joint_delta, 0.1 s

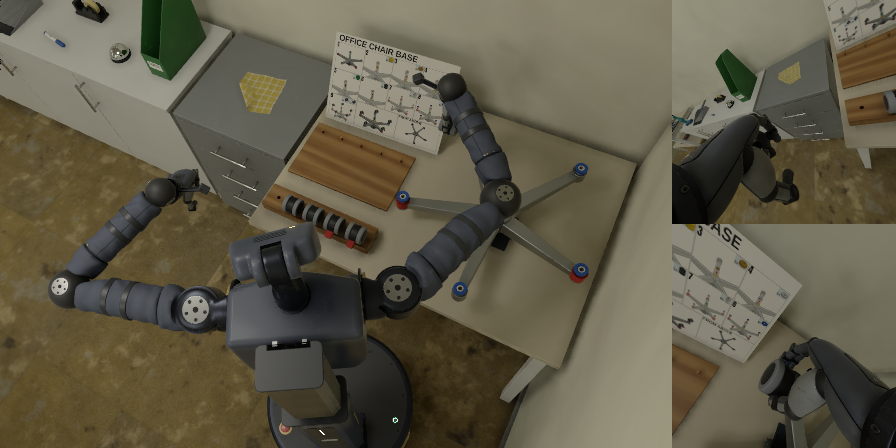R joints 98 56 -85 74 -108 88 -128, 618 -432 998, -19 13 -97, 79 -56 -23, 46, tips 15 17 124, 24 78 125, 6 79 126, -10 42 56, -22 42 51. L joints 109 80 -96 129 74 -73 49, 461 309 992, 0 0 -100, -100 4 0, 28, tips 16 -17 107, 16 -77 107, 6 -43 74, -10 -40 66, -21 -39 60. Torso joints 618. Base. Camera -367 -190 2300, 47 7 -88, -5 -99 -11

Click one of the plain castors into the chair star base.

R496499505390504469401485t505547481i497474493m499473491r500500500l501500500 L500500500500500500499501t499501500i500500500m500500499r500500500l500500500 B500500500
